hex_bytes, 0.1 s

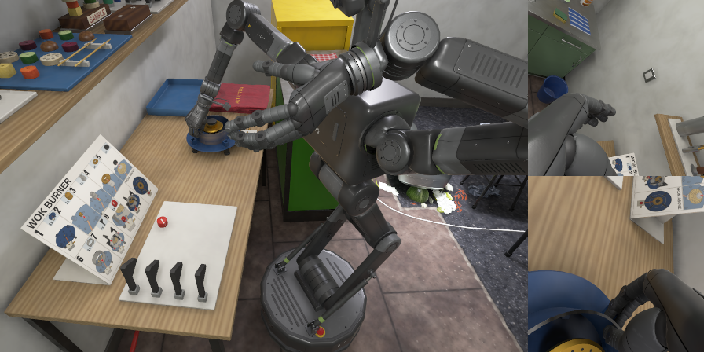R -296 802 1159, -13 94 32, -56 19 -81, 3, tips 15 38 123, 23 57 125, 5 55 125, -10 43 56, -22 42 51. L -24 217 405, -92 16 37, 29 -37 88, 96, tips 15 12 123, 21 -106 124, 4 -106 125, -13 -107 122, -28 -104 102. Base. Camera 901, -1 68 74, 100 1 0

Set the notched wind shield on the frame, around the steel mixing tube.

7D87E7788800800800C067FF7DF7FC80D82380080C8278028007F383380D7F3833800800800800800800000800800800800800800800800800800800800800800800800800800
